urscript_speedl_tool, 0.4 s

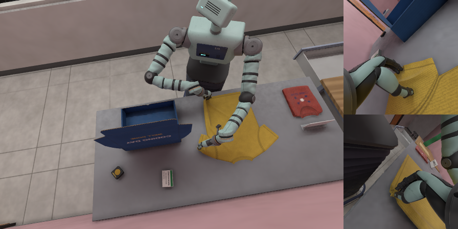R 184 1057 585, 0 100 0, 100 0 7, 0, tips 13 35 103, 19 47 105, 4 48 105. L 153 1076 240, -1 100 0, 96 1 30, 52, tips 12 -7 105, 18 -71 105, 4 -72 105. Base. Camera 1889, -5 92 40, 100 6 0

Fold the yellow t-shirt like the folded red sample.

speedl(in_tool([0.000, 0.000, 0.000, 0.00, 0.00, 0.00]), a=5) # right
rq_move(255) # right
set_thumb([0.000, 0.000, 0.000]) # right
set_index([0.000, 0.000, 0.000]) # right
set_middle([0.000, 0.000, 0.000]) # right
speedl(in_tool([0.000, 0.000, 0.000, 0.00, 0.00, 0.00]), a=5) # left
rq_move(177) # left
set_thumb([0.006, -0.056, -0.008]) # left
set_index([0.000, 0.039, -0.004]) # left
set_middle([0.000, 0.018, -0.001]) # left
set_base([0.000, 0.000, 0.000])
